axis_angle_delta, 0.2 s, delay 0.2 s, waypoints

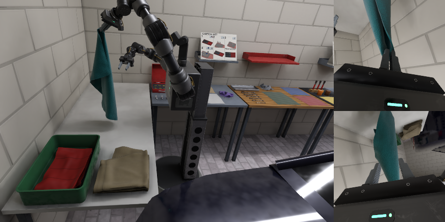R 477 -222 1180, 28 85 -46, -95 31 0, 50. L 566 54 1489, 65 -41 -64, 73 57 38, 4. Base. Camera 346 1347 1626, -14 -87 -46, -99 12 7

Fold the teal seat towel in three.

right position: -0.1 0.1 1.0; rotation: -0.44 -0.01 0.90 1.3
left position: 0.2 -0.2 0.0; rotation: -0.81 0.34 0.48 8.3; gripper: 0.3
base: 0.0 0.0 0.0
